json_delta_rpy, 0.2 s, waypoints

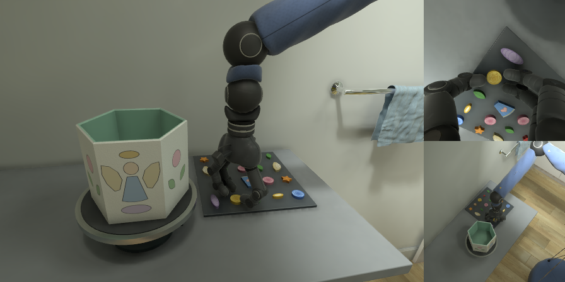R 736 -203 21, 0 -1 -100, 98 18 0, 31, tips 0 -27 159, 15 26 160, -15 26 160. Camera 346 129 408, 76 -50 -42, -54 -84 2

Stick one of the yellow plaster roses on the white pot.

{"arm": {"position": {"x": 0.0, "y": 0.1, "z": -2.0}, "rotation": {"roll": 0.2, "pitch": -0.6, "yaw": 0.1}, "thumb": {"thumb_x": 0.0, "thumb_y": -0.3, "thumb_z": 0.0}, "index": {"index_x": 0.0, "index_y": 0.2, "index_z": 0.0}, "middle": {"middle_x": 0.0, "middle_y": 0.2, "middle_z": 0.0}}}
